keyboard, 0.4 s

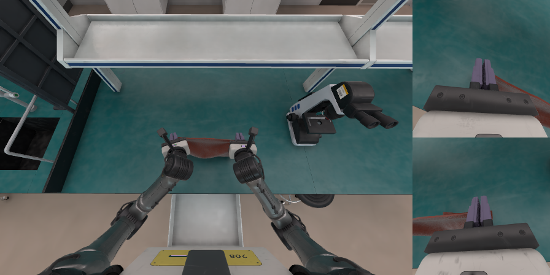R 139 547 212, 2 52 85, 100 0 -2, 3. L -136 547 211, -27 53 81, 95 0 31, 3. Base. Head 0 69. Camera 1691, 0 93 36, 100 0 0

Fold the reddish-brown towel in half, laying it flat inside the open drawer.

R> d3 f54 s70 e3 x3 L> d2 f54 s68 e2 z3
